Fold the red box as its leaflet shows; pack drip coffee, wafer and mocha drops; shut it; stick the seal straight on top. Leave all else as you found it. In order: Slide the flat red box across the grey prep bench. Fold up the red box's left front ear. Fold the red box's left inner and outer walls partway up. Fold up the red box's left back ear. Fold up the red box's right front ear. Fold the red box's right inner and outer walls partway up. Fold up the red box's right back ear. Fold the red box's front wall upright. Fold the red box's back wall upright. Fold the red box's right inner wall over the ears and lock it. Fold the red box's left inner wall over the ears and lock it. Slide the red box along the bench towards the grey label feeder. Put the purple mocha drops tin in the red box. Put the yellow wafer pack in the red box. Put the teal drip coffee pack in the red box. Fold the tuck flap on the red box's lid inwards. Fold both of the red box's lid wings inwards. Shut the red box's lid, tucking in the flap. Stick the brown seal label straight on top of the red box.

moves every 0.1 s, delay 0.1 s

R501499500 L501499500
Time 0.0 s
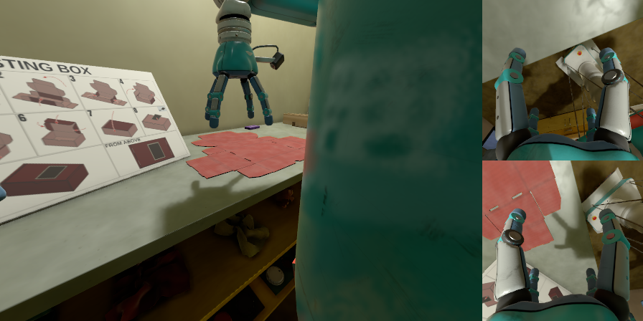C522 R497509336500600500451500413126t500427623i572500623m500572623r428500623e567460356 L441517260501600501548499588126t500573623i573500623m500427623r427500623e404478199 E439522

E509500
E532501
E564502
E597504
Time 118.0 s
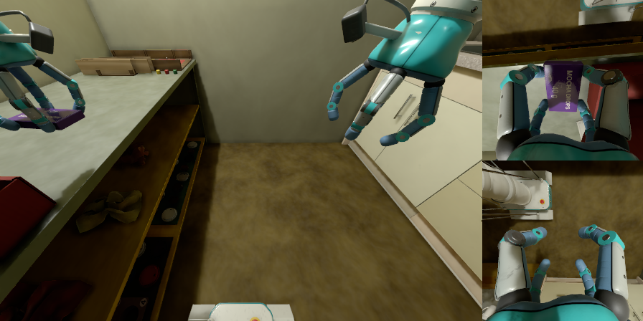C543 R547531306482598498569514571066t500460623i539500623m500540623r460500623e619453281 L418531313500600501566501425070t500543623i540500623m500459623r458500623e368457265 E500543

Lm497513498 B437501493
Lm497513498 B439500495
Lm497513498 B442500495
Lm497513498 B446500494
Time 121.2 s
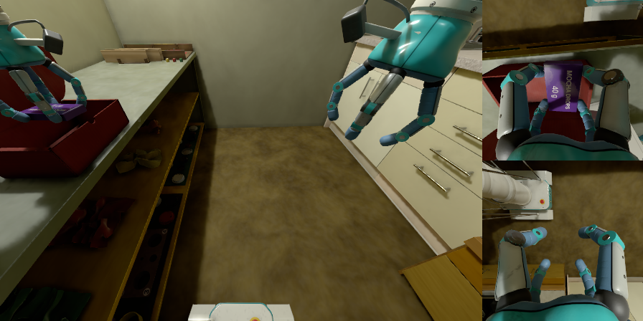C543 R547531306482598498569514571066t500460623i539500623m500540623r460500623e619453281 L406535328500600500570500428070t500542623i540500623m500459623r458500623e370461268 E500543

L470506538500496500500m497514497
L470506538501497500500m497513498r514500498
L470506537501497500500m497513498
L479504525501497501500m497513498
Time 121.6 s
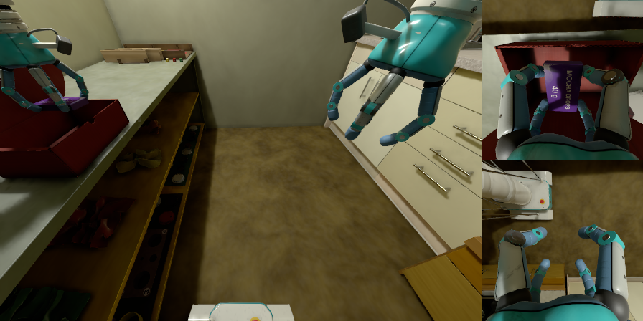C543 R547531306482598498569514571066t500460623i539500623m500540623r460500623e619453281 L393538345501600500573499432070t500542623i540500623m500459623r458500623e377467276 E500543

L491500510m497514497r515499497
Lm496514497
Lm496514497
Lm496513498r514499498
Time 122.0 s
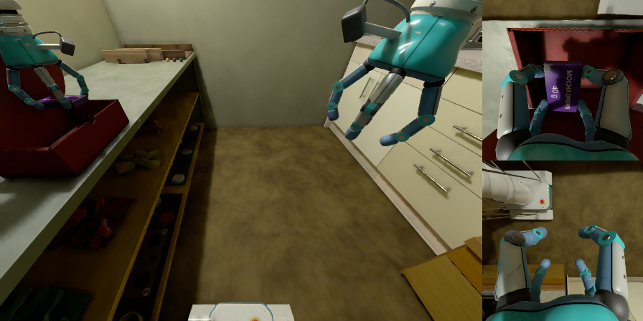C543 R547531306482598498569514571066t500460623i539500623m500540623r460500623e619453281 L390539348500600500574500433070t500543623i540500623m500459623r458500623e379468278 E500543

L500499499500500500500m496513498
L500504499m496513498
L500521501500501500500i488499498m496514497r515499497
L500537502500502500500i488499498m496514497r515499497
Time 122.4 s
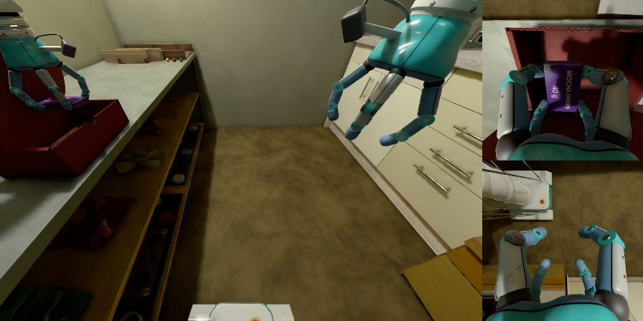C543 R547531306482598498569514571066t500460623i539500623m500540623r460500623e619453281 L390543348500600500574500432070t500543623i540500623m500459623r458500623e380470279 E500543

L500544501500502500500i488499498m496514497r515499497
L500539499i488499498m496513498
L500525498i488499498m496513498r514499498
L500512499i488499498m496513498r514499498
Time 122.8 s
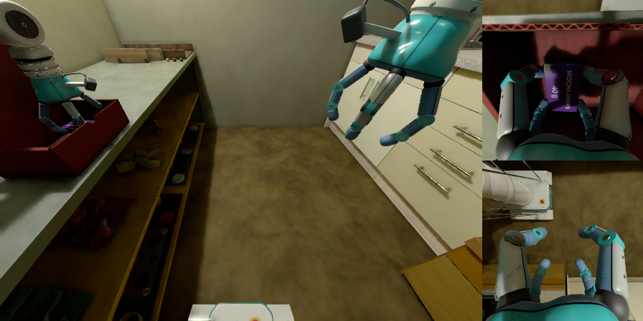C543 R547531306482598498569514571066t500460623i539500623m500540623r460500623e619453281 L390559348500600500572500431070t500543623i540500623m500459623r458500623e384480281 E500543

L500507500i488499498m496514497
L500505500t500492499i488499498m496514497r515499497
L500502499i488499498m496514497r515499497
Li489499498m496513498r514499498
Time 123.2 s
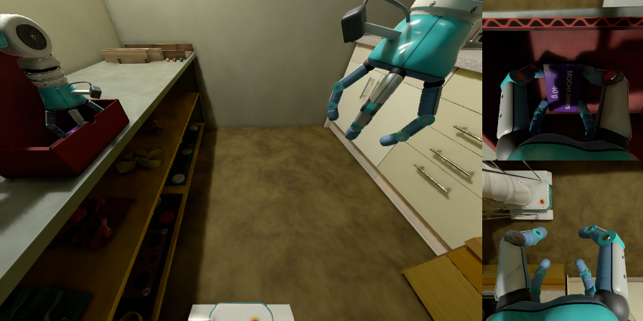C543 R547531306482598498569514571066t500460623i539500623m500540623r460500623e619453281 L390562349500600500573500431070t500543623i540500623m500460623r458500623e385482281 E500543

L501500499m496513498r514499498
Lm496513498r514499498
L500499499500500500500m496513498
Lm496513498
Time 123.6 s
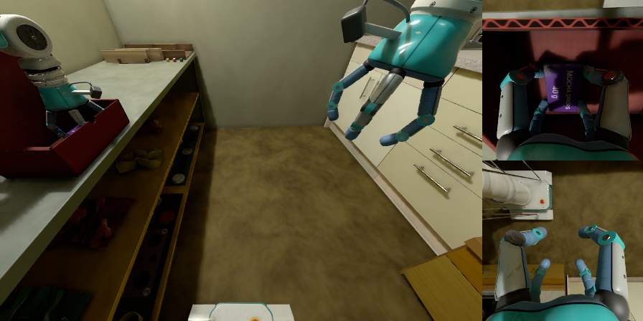C543 R547531306482598498569514571066t500460623i539500623m500540623r460500623e619453281 L390562349500600501573500431070t500543623i540500623m500459623r458500623e385481281 E500543

Lm496513498r515499497
Lm496513498r515499497
L500498499m496513498
Lm496514498
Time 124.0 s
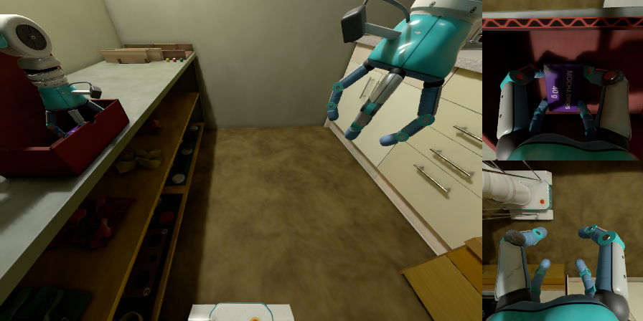C543 R547531306482598498569514571066t500460623i539500623m500540623r460500623e619453281 L390562349500600501573500431070t500543623i540500623m500459623r458500623e385481281 E500543

Lm496514498
Lm496514498
Lt500493499i490499499m497512498r512499498
L500499500t500497500i496500500m499505500r505500500
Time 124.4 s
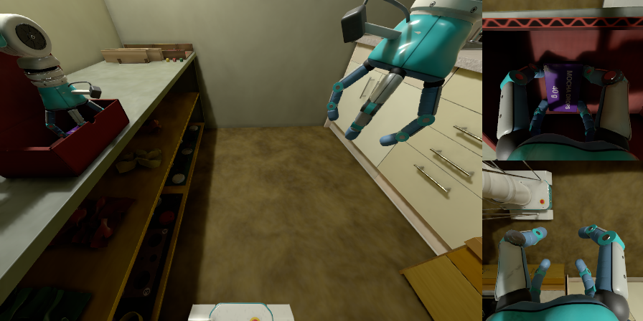C543 R547531306482598498569514571066t500460623i539500623m500540623r460500623e619453281 L390562349500600500573500431070t500543623i540500623m500459623r458500623e385481281 E500543

Lt500501500i501500500m500499500r499500500
L500499499t500502500i502500500m500498500r498500500
Lt500503500i503500500m500497500r497500500
Lt500504500i504500500m500496500r496500500
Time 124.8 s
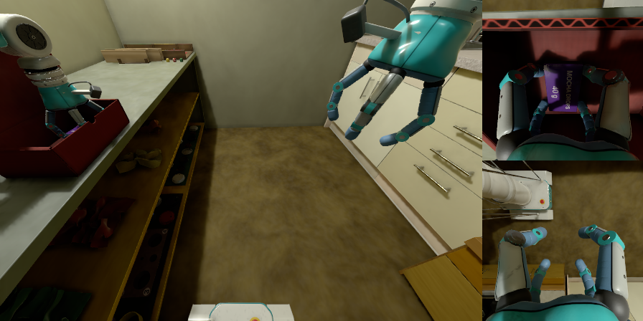C543 R547531306482598498569514571066t500460623i539500623m500540623r460500623e619453281 L390562349500600500573500431074t500545623i543500623m500457623r456500623e385481281 E500543

Lt500508500i509500500m500491500r493500500
Lt500505500
Li505500500m500495500r496500500
hold
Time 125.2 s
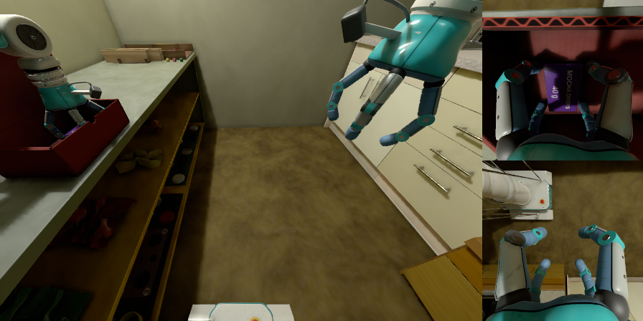C543 R547531306482598498569514571066t500460623i539500623m500540623r460500623e619453281 L390562349500600500573500431088t500551623i550500623m500449623r450500623e385482281 E500543

Lt500501501i502500500m500498500r498500500
L500489499r498500500
L501478499t500501500i502500500
L500462499
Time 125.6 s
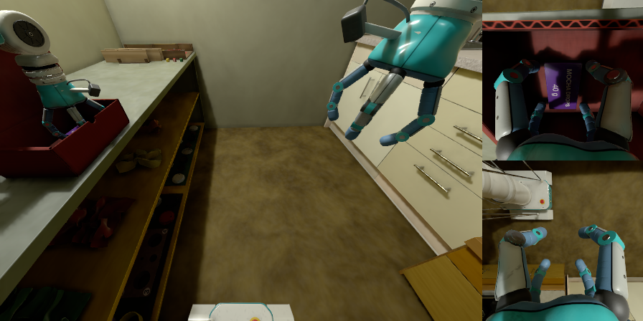C543 R547531306482598498569514571066t500460623i539500623m500540623r460500623e619453281 L390558349500600500573500431091t500552624i552500623m500448624r448500623e384479280 E500543

L501451498t500502500i503500500m500498500r498500500
L504450493500498500500t500508500i508500500m500492500r492500500
L508457484499495500500
L514468471499490500500
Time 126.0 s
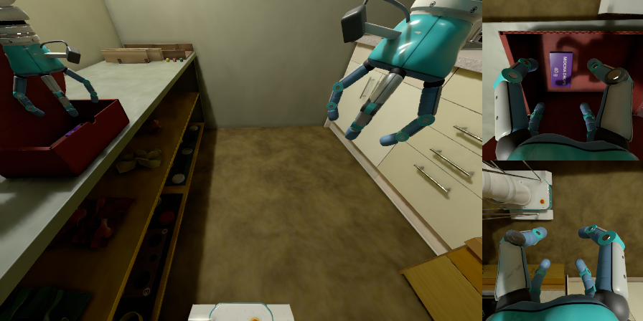C543 R547531306482598498569514571066t500460623i539500623m500540623r460500623e619453281 L392538346500600500575500434102t500558623i558500624m500442624r442500624e377467276 E500543

L519479459500485500500
L518487451500483500500
L512492448500483499500
L507496446500483499500
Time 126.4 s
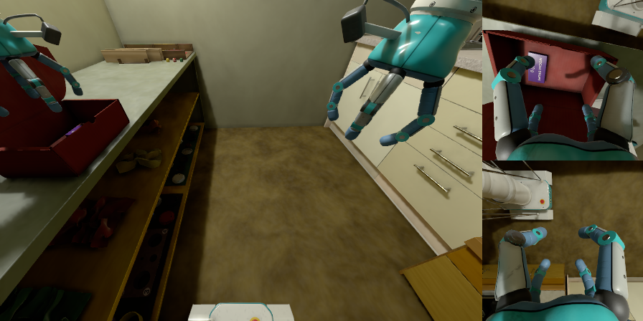C543 R547531306482598498569514571066t500460623i539500623m500540623r460500623e619453281 L399532326500600501588501453106t500560623i560500623m500440624r440500623e367460264 E500543

L504497444499483499500
L502497444499483500500
L499498445500482500500
L492499447500482500500
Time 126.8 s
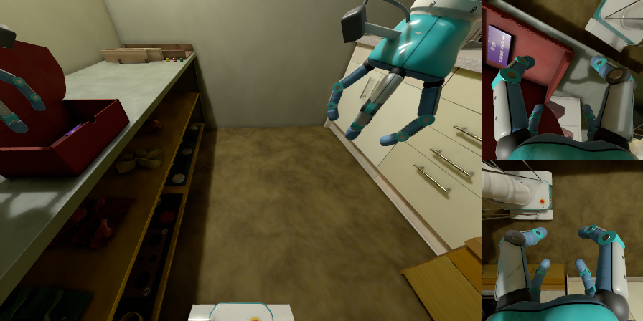C543 R547531306482598498569514571066t500460623i539500623m500540623r460500623e619453281 L400531302500600501597500477106t500560623i560500623m500440624r440500623e359454247 E500543

L485500449499483500500
L478500451499483499500
L474501452500483499500
L472502452500483500500
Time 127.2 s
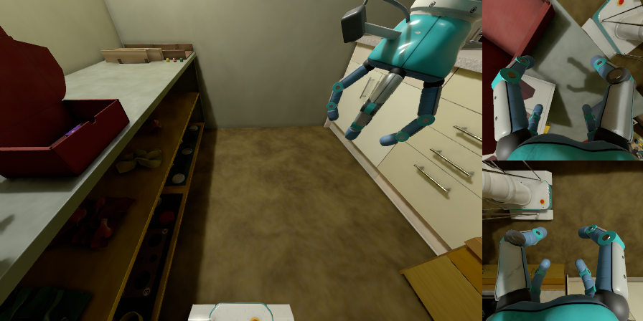C543 R547531306482598498569514571066t500460623i539500623m500540623r460500623e619453281 L391532281500600500600500503106t500560623i560500623m500440624r440500623e356446226 E500543

L471502453500483500500
L471501453500483500500e511480453
L471501453499483500500
L472501453500483500500
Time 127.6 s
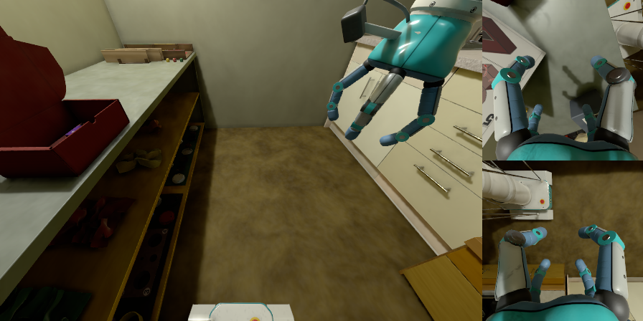C543 R547531306482598498569514571066t500460623i539500623m500540623r460500623e619453281 L378533261500600500596500529106t500560623i560500623m500440624r440500623e360436205 E500543

L471502453500483500500
L470502455500483500500
L467502457499483500500
L463501462499483500500e514492480
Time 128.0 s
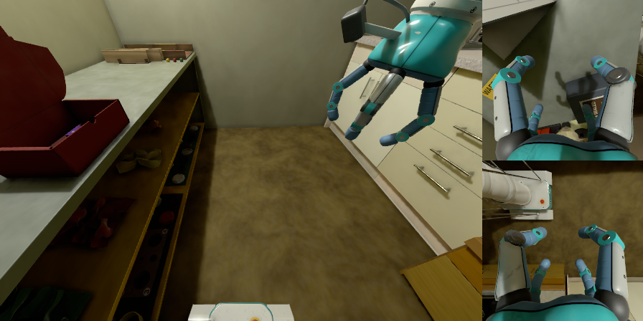C543 R547531306482598498569514571066t500460623i539500623m500540623r460500623e619453281 L365534241500600500585500553106t500560623i560500623m500440624r440500623e369428191 E500543

L459501468500483500500e509498485
L455502475500483500500e502503492
L452503480499484500500e496507499
L451505487500484500500e490511506
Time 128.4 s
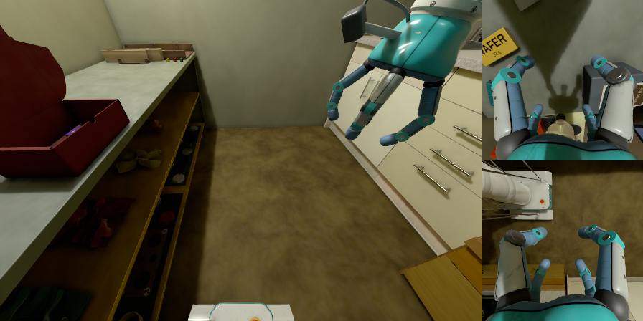C543 R547531306482598498569514571066t500460623i539500623m500540623r460500623e619453281 L346536229501600500569500572106t500560623i560500623m500440624r440500623e371429187 E500543

L452507493500484500500e487513511
L452508499500485501500e484516517
L453509504499485501500e482518522
L453509505499485501500
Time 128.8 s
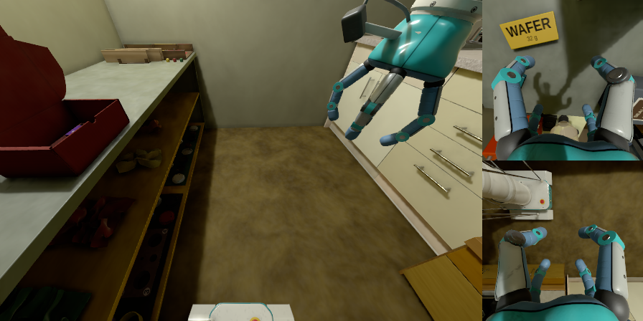C543 R547531306482598498569514571066t500460623i539500623m500540623r460500623e619453281 L325539228501600500550500587106t500560623i560500623m500440624r440500623e364436194 E500543

L454509505500485500500
L468505503500490501500
hold
L499499499
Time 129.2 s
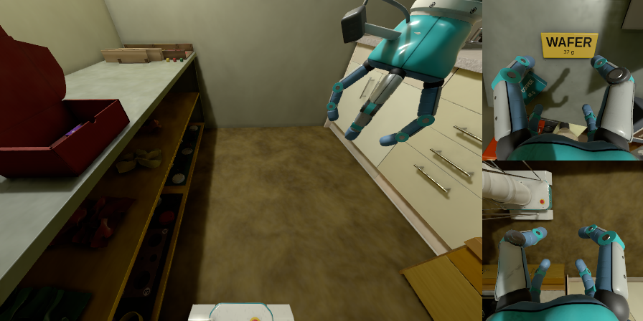C543 R547531306483598498569514571066t500460623i539500623m500540623r460500623e620453281 L312542230500600500537500593106t500560623i560500623m500440624r440500623e359441202 E500543

hold
L500500500
L498509511
L498522523500501500500
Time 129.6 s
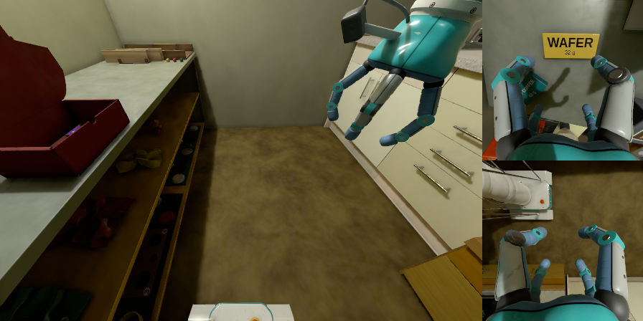C543 R547531306482598498569514571066t500460623i539500623m500540623r460500623e619453281 L311544232500600500537500593106t500560623i560500623m500440624r440500623e358442205 E500543

R500499500 L497529528
L497529524500501500500
L499524514e495516527
L500521504t500498500i499500500m500501500r501500500e496516515
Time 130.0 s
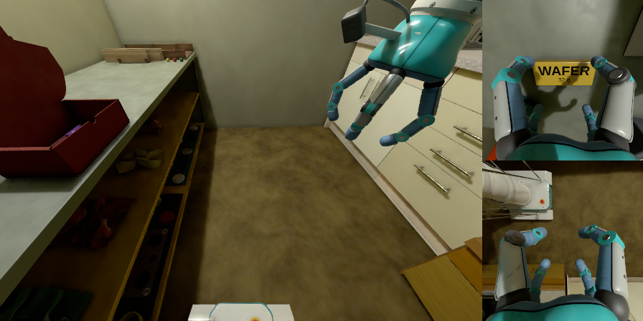C543 R547531306482598498569514571066t500460623i539500623m500540623r460500623e619453281 L311556242500600500538500592106t500560623i560500623m500440624r440500623e355449220 E500543

L500518499t500494500i495500500m500504500r505500500
L500514500t500499500i499500500m500501500r501500500
L500508501t500497500i496500500m500503500r504500500
Lt500502500i501500500m500499500r499500500
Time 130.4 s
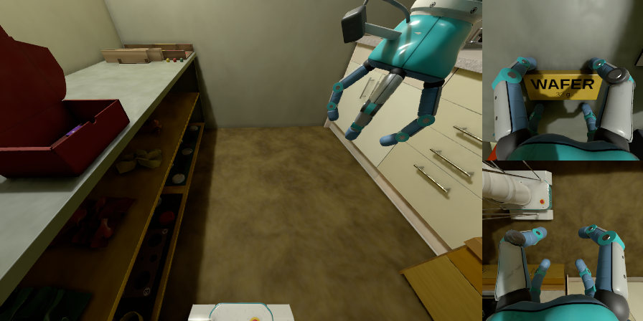C543 R547531306482598498569514571066t500460623i539500623m500540623r460500623e619453281 L311563242500600500538500593101t500557623i557500623m500442624r443500623e354454223 E500543

Li501500500
Lt500499500i498500500m500502500r502500500
Lt500495500i496500500m500504500r504500500
hold
Lt500496500i495500500m500504500r504500500
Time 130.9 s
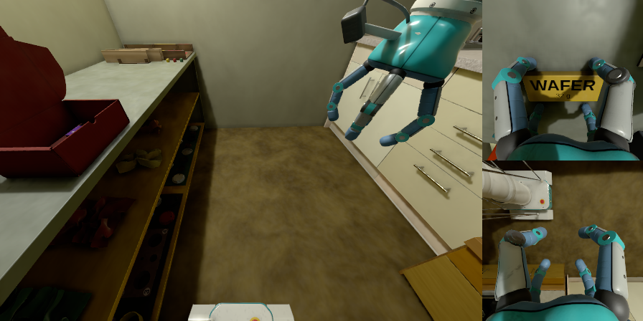C543 R547531306482598498569514571066t500460623i539500623m500540623r460500623e619453281 L311563242500600500538500592097t500555623i556500623m500444623r445500623e354454224 E500543

Lt500501500i498500500m500501500r502500500
Lt500497500i492500500m500507500r507500500
Lt500492500i486500500m500513500r513500500
Lt500490499i484500499m500515499r515500499
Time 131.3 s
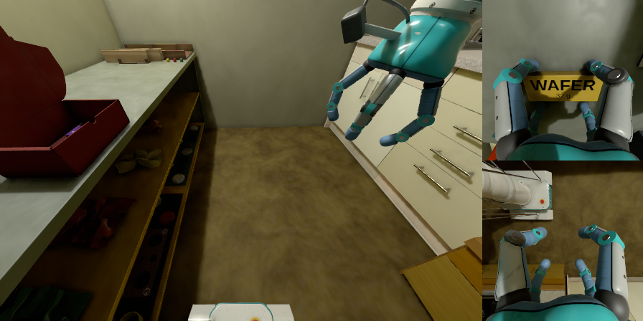C543 R547531306482598498569514571066t500460623i539500623m500540623r460500623e619453281 L311563242500600500538500592086t500551623i549500623m500451624r452500623e354454224 E500543

Lt500492499
L500500500t500492499i489500498m500510498r511500498
Lt500493500i491500499m500510499r509500499
Li491500499
Li491500499m500509499r507500499
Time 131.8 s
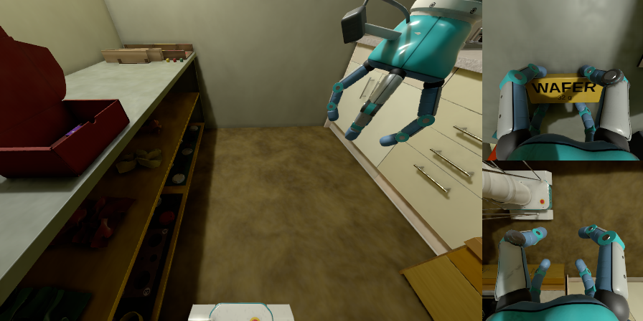C543 R547531306482598498569514571066t500460623i539500623m500540623r460500623e619453281 L310563242500600500538500592069t500542623i540500623m500460623r462500623e354455224 E500543

hold
Lt500495499
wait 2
L504484494500502500500
L511470488500504500500
L525466483500509500500
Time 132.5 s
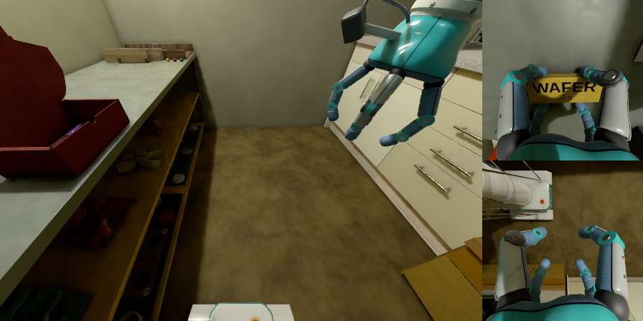C543 R547531306483598498569514571066t500460623i539500623m500540623r460500623e620453281 L313557240500600500541500591069t500542623i540500623m500460623r462500623e355449218 E500543

L539471483499514500500
L545473485499518501500
L547474485499519501500
L548476487498519500500i491499499r507499499e520473471
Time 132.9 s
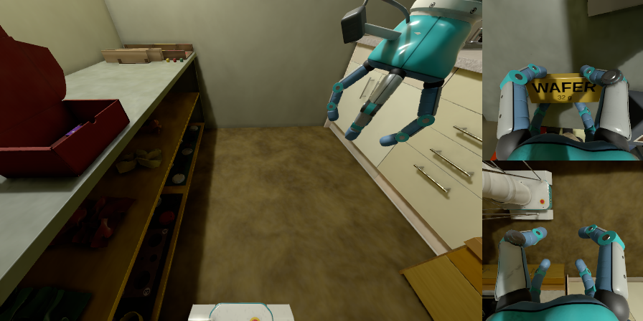C543 R547531306483598498569514571066t500460623i539500623m500540623r460500623e619453281 L331546233498600499562502579069t500542623i540500623m500460623r462500623e362434202 E500543

L548478491498518500500i491499499r507499499e520477476
L549481499499518500500i491499499r507499499
L550483506499519500500i491499499r507499499
L550486514499519500500i491499499m501509499r507499499
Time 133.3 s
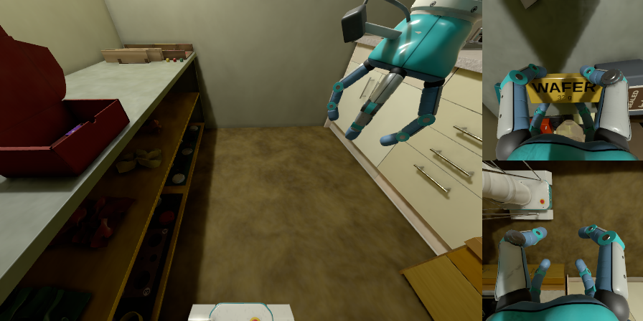C543 R547531306483598498569514571066t500460623i539500623m500540623r460500623e619453281 L352537232496600497581505558069t500542623i540500623m500460623r462500623e370424195 E500543

L547489520498518500500i491499499m501509499r507499499
L541492528498518500500i491499499m501509499r507499499e493506508
L536494536499518500500i491499499m501509499r507499499
L533496542499519501500i491499499m501509499r507499499
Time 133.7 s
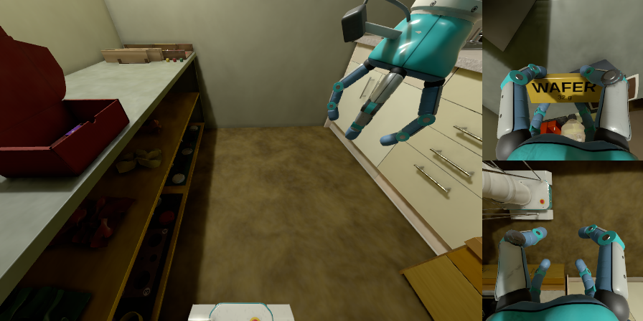C543 R547531306482598498569514571066t500460623i539500623m500540623r460500623e619453281 L370533244494600496594507534069t500542623i540500623m500460623r462500623e368425199 E500543

L531497545499519501500i491499498m501509498r507499498
L529497546499518500500i491499498m501509498r507499498
L529497546499518500500i491499498m501509498r507499498
L530497546499518501500i491499498r507499499
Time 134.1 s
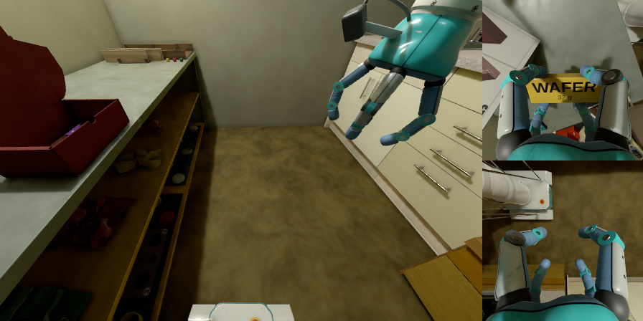C543 R547531306482598498569514571066t500460623i539500623m500540623r460500623e619453281 L383532264492600496600508506069t500542623i540500623m500460623r462500622e359438214 E500543

L529496546499519501500i491499499m501508499r507499500
L528497546499519501500i491499499m501508499r507499500
L527498546499518501500i491499499m501508499r507499499e501532552
L521500546499518500500i491499499m501509499r507499499e507526549
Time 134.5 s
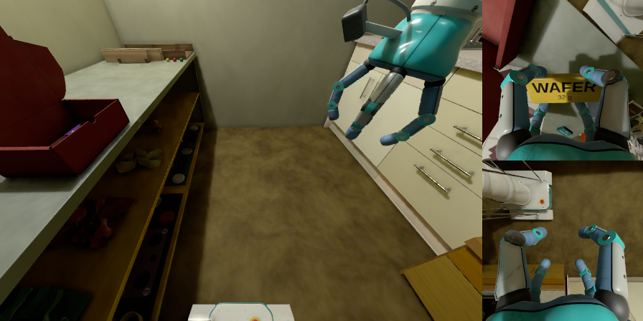C543 R547531306482598498569514571066t500460623i539500623m500540623r460500623e620453281 L396532284490599497597510478069t500542623i540500623m500460623r462500623e356453236 E500543

L512501545499518500500i491498498m501509498r507498498
L502504545499517501500i491498499m501509499r507498499
L496506545499516501500i491498499m501509499r507498499
L493508546499516501500i491498499m501508499r507498499
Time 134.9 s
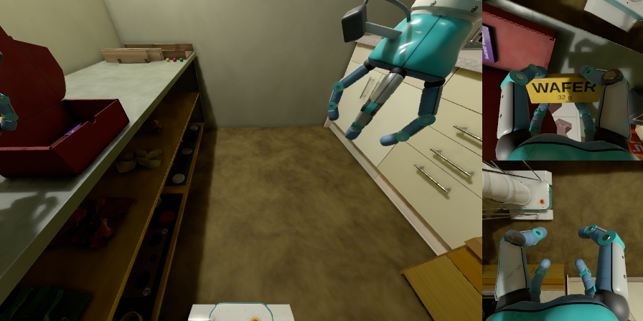C543 R547531306482598498569514571066t500460623i539500623m500540623r460500623e619453281 L398534305488599497588509454069t500542623i540500623m500460623r462500623e360462252 E500543

L491508546500516501500i491498499m501509499r507498499
L491507546500517501500i491498498m501509498r507498498
L491507542499516501500i491498498m501509499r507498499
L495504526500510500500i491498498m501509499r507498499
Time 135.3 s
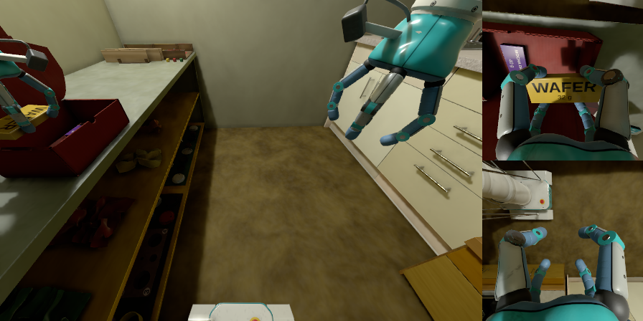C543 R547531306482598498569514571066t500460623i539500623m500540623r460500623e619453281 L394538325486599499574509434069t500542623i539500623m500460623r462500623e366468264 E500543

L498500508i491498498m501508499r507498499
Li491498499m501509499r507498499
Li491498499m501509499r507498499
L500502499i491498499m501509499r507498499
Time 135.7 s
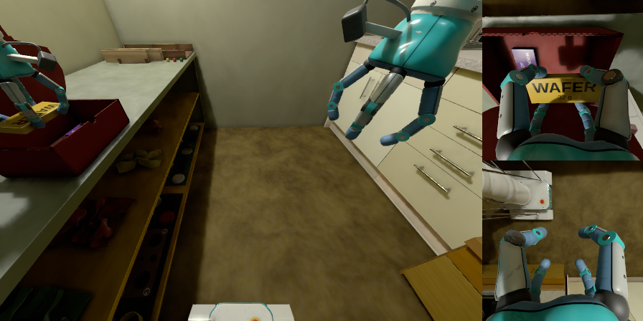C543 R547531306482598498569514571066t500460623i539500623m500540623r460500623e619453281 L393538327487599500572510432069t500542623i540500623m500460623r462500623e367469265 E500543

L497518500i491498498m501509498r507498499
L495535499i491498498m501509498r507498499
L496542499i491498498m501509498r507498499
L497540499i491498499m501508499r507498499
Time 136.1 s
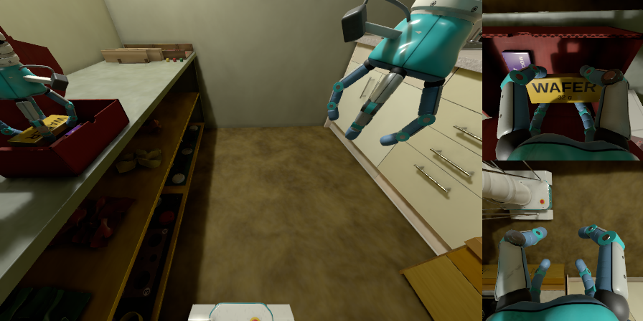C543 R547531306482598498569514571066t500460623i539500623m500540623r460500623e619453281 L392551327487599500572510432069t500542623i539500623m500460623r462500623e368475265 E500543

L499528499500500501500i491498499m501508499r507498499
L500514499i491498499m501509499r507498499
L500506499i491498498m501509499r507498499
L500505499i491498498m501509499r507498499
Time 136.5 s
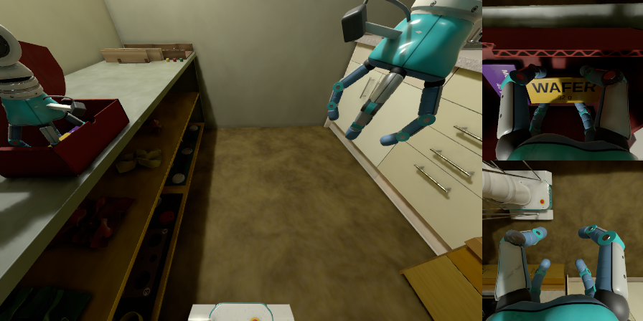C543 R547531306482598498569514571066t500460623i539500623m500540623r460500623e619453281 L392560327486599500572510432069t500542623i539500623m500460623r462500623e370480266 E500543

L500503499i491498498m501509499r507498499
Li491498499m501509499r507498499
Li491498499m501509499r507498499
Li491498499m501509499r507498499
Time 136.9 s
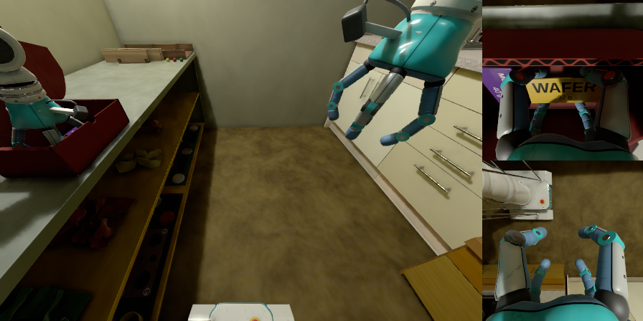C543 R547531306482598498569514571066t500460623i539500623m500540623r460500623e619453281 L392561327486599500572510432069t500542623i539500623m500460623r462500623e370480266 E500543

Lt500497500i493498499m501507499r505498499
Lt500499500i498499500m500502500r502499500
Lt500501500i501500500m500499500r499500500
Lt500502500i502500500m500498500r498500500
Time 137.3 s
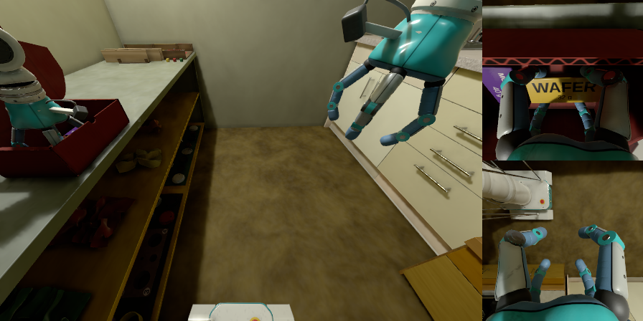C543 R547531306482598498569514571066t500460623i539500623m500540623r460500623e619453281 L392561327486599500572510432071t500543623i540500623m500459623r461500623e370480266 E500543

Lt500503500i503500500m500497500r497500500
Lt500504500i504500500m500496500r496500500
Lt500507500i510500500m500492500r489500500
Lt500504500i511500500r492500500
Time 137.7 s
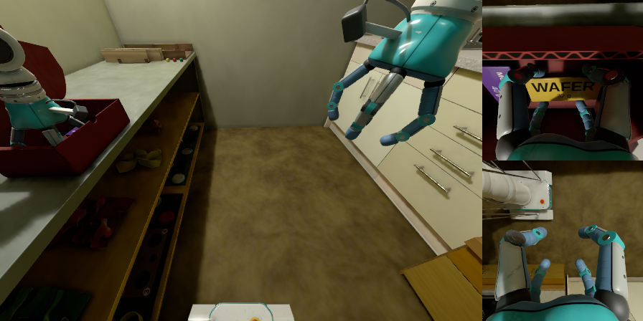C543 R547531306482598498569514571066t500460623i539500623m500540623r460500623e619453281 L392561327486599500572510432079t500547623i543500623m500455623r456500623e370480266 E500543

Li511500500m500496500
Li508500500r498500500
L500497499t500502500i508500500m500498500r497500500
L500488499
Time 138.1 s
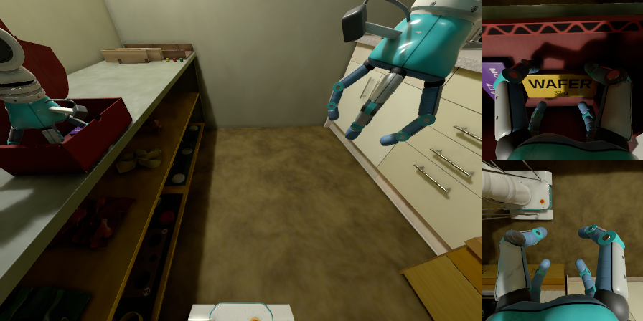C543 R547531306482598498569514571066t500460623i539500623m500540623r460500623e619453281 L392561327486599500572510432086t500550623i553500623m500451623r451500623e370480266 E500543

L500474500i502500500
L500459500i497500500
L500449498500499500500t500504500i499500500m500495500r495500500
L502452490500495499500t500512500i508500500m500487500r487500500
